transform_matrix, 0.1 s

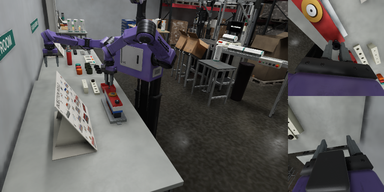R 399 -541 179, 0 0 -100, 86 -51 0, 66. L 276 -55 153, 0 0 -100, 25 -97 0, 25. Base. Camera 1070 808 635, -73 -52 -44, -61 79 8
right matrix: 0.506 0.863 0.001 0.399 0.863 -0.506 -0.001 -0.541 0.000 0.001 -1.000 0.179; gripper: 0.066
left matrix: 0.968 0.250 0.001 0.276 0.250 -0.968 0.001 -0.055 0.001 -0.001 -1.000 0.153; gripper: 0.025
base: 0.000 0.000 0.000

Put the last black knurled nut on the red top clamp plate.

right matrix: 0.506 0.863 0.001 0.399 0.863 -0.506 -0.001 -0.541 0.000 0.002 -1.000 0.179
left matrix: 0.968 0.250 0.001 0.276 0.250 -0.968 -0.007 -0.055 -0.001 0.007 -1.000 0.150; gripper: 0.000
